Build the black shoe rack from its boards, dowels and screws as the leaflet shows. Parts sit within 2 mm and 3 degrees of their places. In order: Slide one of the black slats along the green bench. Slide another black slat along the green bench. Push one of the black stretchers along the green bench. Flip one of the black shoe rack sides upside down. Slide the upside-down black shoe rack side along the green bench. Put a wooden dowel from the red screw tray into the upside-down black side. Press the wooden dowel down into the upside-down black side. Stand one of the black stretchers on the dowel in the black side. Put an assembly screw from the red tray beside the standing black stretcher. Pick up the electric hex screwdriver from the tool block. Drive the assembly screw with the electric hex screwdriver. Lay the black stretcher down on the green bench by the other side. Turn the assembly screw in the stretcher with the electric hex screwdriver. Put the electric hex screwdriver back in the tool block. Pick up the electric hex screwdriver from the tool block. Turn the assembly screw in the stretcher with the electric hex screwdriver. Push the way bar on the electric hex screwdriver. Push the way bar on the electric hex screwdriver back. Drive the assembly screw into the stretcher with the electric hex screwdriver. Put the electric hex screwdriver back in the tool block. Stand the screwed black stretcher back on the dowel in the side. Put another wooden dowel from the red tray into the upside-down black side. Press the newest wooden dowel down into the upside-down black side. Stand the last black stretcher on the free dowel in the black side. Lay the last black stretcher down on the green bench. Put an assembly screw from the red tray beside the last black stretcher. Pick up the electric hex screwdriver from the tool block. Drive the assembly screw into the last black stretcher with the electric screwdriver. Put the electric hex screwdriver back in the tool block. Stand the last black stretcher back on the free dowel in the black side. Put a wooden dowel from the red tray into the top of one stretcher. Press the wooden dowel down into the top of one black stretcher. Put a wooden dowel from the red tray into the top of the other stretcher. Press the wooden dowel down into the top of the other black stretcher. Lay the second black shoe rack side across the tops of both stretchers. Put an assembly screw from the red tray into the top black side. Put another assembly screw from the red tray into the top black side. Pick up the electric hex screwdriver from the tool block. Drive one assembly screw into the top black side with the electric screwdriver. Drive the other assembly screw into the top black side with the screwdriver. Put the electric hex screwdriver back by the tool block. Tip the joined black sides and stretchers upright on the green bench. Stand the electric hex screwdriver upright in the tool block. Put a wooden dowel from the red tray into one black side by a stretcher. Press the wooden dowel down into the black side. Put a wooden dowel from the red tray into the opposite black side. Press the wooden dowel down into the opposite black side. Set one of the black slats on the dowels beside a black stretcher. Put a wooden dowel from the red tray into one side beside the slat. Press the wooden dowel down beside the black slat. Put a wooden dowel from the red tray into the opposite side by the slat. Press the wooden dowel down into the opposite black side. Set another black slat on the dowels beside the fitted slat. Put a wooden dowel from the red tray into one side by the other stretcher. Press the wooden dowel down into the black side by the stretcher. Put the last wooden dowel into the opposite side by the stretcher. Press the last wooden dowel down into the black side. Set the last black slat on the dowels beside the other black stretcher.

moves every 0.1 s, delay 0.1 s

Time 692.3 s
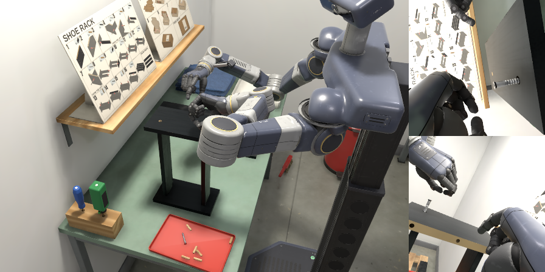C537 R493676531483571432456432441055t515499624i515594625m506544574r490541566l479539560e580692579 L490665476423554467548515414001t517465605i518441607m506457573r490460565l479461559e511623404

R498500501 L463511467517498493500e551531435
R498500502 L468515470517497493500e546529454
R497500502 L474520474517496492500
R497500502 L484529481515493492500
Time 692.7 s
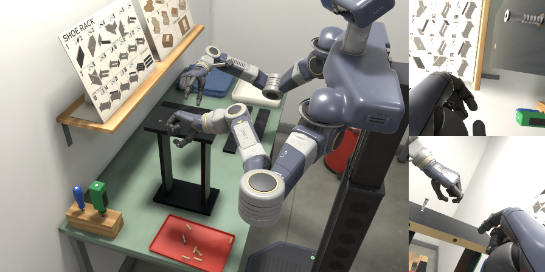C537 R492676531483571432456432441055t515499624i515594625m506544574r490541566l479539560e579691579 L475672463431569480554531422006t518468606i518438608m506457574r490460566l478461559e531637376

R497499502 L494534486514491492500
R497500502 L502538490513490491500e514539498
R498500502 L506539492512489491500e513538501
R498499501 L507539493512489492500e516539503
